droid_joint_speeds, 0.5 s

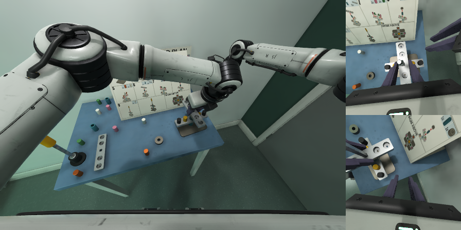R joints 95 30 -106 62 -68 70 -49, 610 -183 892, 6 25 -97, 97 -25 0, 36. L joints 101 -13 -106 73 -98 82 108, 503 -95 915, 39 15 -91, 36 -93 0, 36. Torso joints 343. Base. Head 0 50. Camera 147 0 1307, 65 0 -76, 0 -100 0

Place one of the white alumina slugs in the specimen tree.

[0.00, 0.00, 0.00, 0.00, 0.00, 0.00, 0.00, 0.72, 0.00, 0.00, 0.00, 0.01, 0.00, 0.00, 0.00, 0.60, 0.000, 0.000, 0.000, 0.000, 0.00, 0.00]
